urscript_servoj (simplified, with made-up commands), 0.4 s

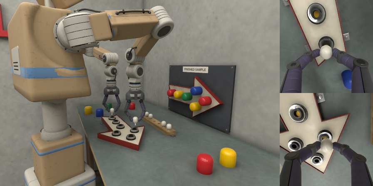R joints 106 16 -129 116 -53 -1 -142, 321 -180 88, 0 1 -100, 83 -56 0, 20, tips 0 -18 146, 0 19 146. L joints 93 -1 -110 91 -70 2 151, 340 62 83, 0 0 -100, -85 52 0, 20, tips 0 18 145, 0 -19 147. Torso joints 560. Base. Camera -209 -808 351, 66 74 -16, 75 -67 0
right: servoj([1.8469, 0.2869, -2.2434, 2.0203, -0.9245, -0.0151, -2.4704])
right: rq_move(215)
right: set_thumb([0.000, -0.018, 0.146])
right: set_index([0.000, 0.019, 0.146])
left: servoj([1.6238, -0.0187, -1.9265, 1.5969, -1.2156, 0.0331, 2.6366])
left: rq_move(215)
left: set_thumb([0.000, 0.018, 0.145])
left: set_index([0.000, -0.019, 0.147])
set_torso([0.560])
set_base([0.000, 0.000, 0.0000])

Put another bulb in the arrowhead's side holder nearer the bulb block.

right: servoj([1.8516, 0.2753, -2.2660, 2.0341, -0.9023, -0.0168, -2.6637])
right: rq_move(244)
right: set_thumb([0.000, -0.008, 0.142])
right: set_index([0.000, 0.003, 0.141])
left: servoj([1.6255, -0.0184, -1.9251, 1.5985, -1.2169, 0.0341, 2.6377])
left: rq_move(245)
left: set_thumb([0.000, 0.007, 0.142])
left: set_index([0.000, -0.003, 0.141])
set_base([0.000, 0.000, 0.0002])
